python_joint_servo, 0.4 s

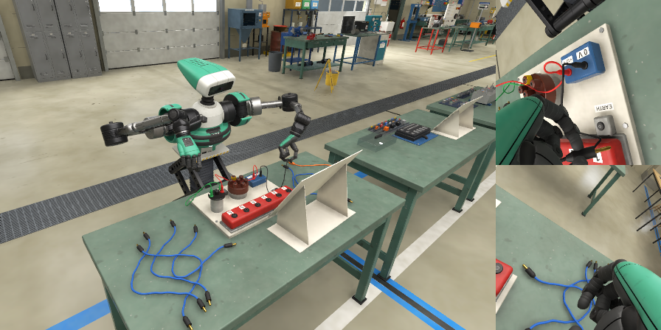R joints 139 83 -102 121 -98 85 -135, 460 -329 291, -2 0 -100, 99 -14 -2, 10, tips 17 29 106, 18 64 108, 7 44 74, -10 40 66, -22 39 59. L joints 114 61 -99 102 121 -76 -119, 504 190 180, 52 -18 -83, 76 55 36, 1, tips 17 -34 107, 20 -55 109, 7 -45 62, -10 -43 56, -22 -42 51. Torso joints 212. Base. Camera 1420 -871 917, -66 57 -48, 64 77 4
right.servo_j([2.425, 1.451, -1.781, 2.115, -1.705, 1.492, -2.353])
right.gripper.move(0.010)
right.move_thumb(0.017, 0.029, 0.106)
right.move_index(0.018, 0.064, 0.108)
right.move_middle(0.007, 0.044, 0.074)
right.move_ring(-0.010, 0.040, 0.066)
right.move_little(-0.022, 0.039, 0.059)
left.servo_j([1.997, 1.063, -1.722, 1.782, 2.114, -1.331, -2.076])
left.gripper.move(0.001)
left.move_thumb(0.017, -0.034, 0.107)
left.move_index(0.020, -0.055, 0.109)
left.move_middle(0.007, -0.045, 0.062)
left.move_ring(-0.010, -0.043, 0.056)
left.move_little(-0.022, -0.042, 0.051)
torso.move(0.212)
base.move(0.000, 0.000, 0.000)

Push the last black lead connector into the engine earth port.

right.move_thumb(0.017, 0.030, 0.107)
right.move_index(0.018, 0.065, 0.107)
right.move_middle(0.007, 0.044, 0.075)
right.move_little(-0.021, 0.039, 0.059)
left.servo_j([1.873, 1.220, -1.705, 1.984, 2.086, -0.884, -1.915])
left.gripper.move(0.000)
left.move_thumb(0.018, -0.045, 0.100)
left.move_index(0.021, -0.043, 0.101)
left.move_middle(0.007, -0.045, 0.063)
left.move_ring(-0.011, -0.043, 0.056)
left.move_little(-0.021, -0.041, 0.052)
